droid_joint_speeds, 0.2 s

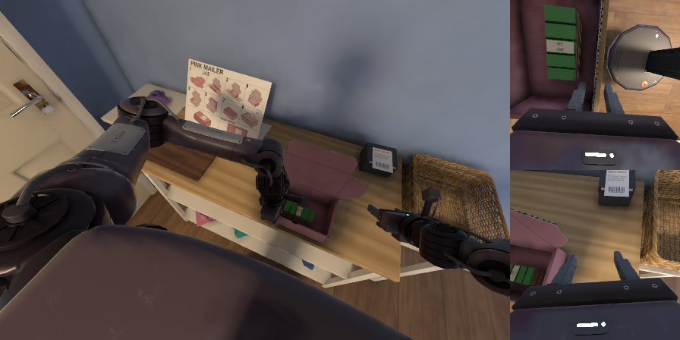R joints 73 76 -102 125 -23 -35 98, 489 -228 154, 64 17 -75, 26 -96 1, 65. L joints 70 36 -99 109 -66 -18 68, 371 64 64, 0 -17 -98, -100 0 0, 32. Torso joints 800. Base. Camera 120 29 699, 51 24 -82, 42 -91 0

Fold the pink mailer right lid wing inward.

[0.18, -0.43, -0.20, -0.38, 0.24, -0.13, 0.19, 0.40, 0.00, 0.00, 0.00, 0.00, 0.01, -0.01, 0.00, 1.00, 0.000, 0.000, 0.000, 0.00]
